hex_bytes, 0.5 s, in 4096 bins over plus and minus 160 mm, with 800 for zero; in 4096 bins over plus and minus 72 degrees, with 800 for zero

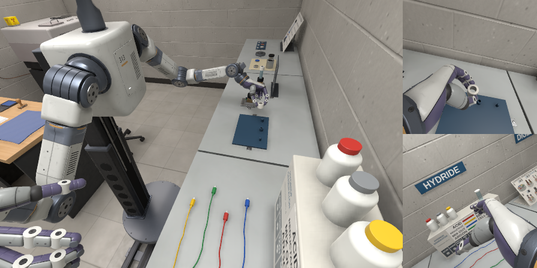R -191 240 134, 86 35 37, 46 -21 -86, 96, tips 15 -12 123, 21 106 124, 4 106 125, -13 107 122, -28 104 102. L 267 525 835, 9 69 -72, -99 0 -12, 23, tips 15 -27 124, 24 -66 125, 6 -64 126, -10 -43 56, -22 -42 51. Base. Camera 1513, -4 65 76, 100 6 0

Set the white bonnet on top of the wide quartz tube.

80080080080080080000080080080080080080080080080080080080080080080052572730A8DD7FD72FE8A800800800800800800800800800800800800800800800800800800
